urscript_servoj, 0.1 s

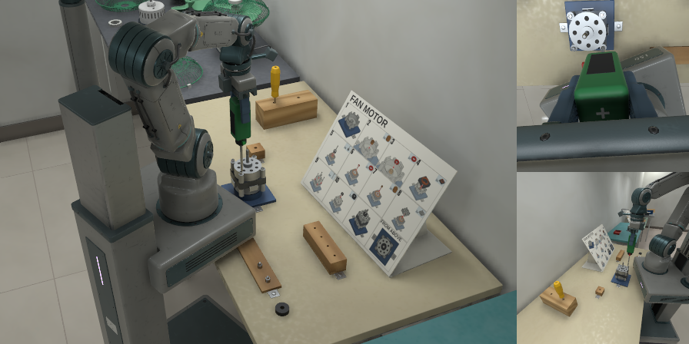R joints -32 -34 -18 143 -12 68 39, 243 4 289, 4 -1 -100, -31 -95 0, 42. Torso joints 473. Base. Camera -667 -1029 1112, 55 59 -59, 73 -69 -1
servoj([-0.5566, -0.5921, -0.3145, 2.5012, -0.2135, 1.1783, 0.6804])
rq_move(158)
set_torso([0.473])
set_base([0.000, 0.000, 0.0000])

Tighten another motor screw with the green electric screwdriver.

servoj([-0.5555, -0.5825, -0.3198, 2.5200, -0.2160, 1.1498, 0.6806])
rq_move(181)
set_base([0.000, 0.000, -0.0001])
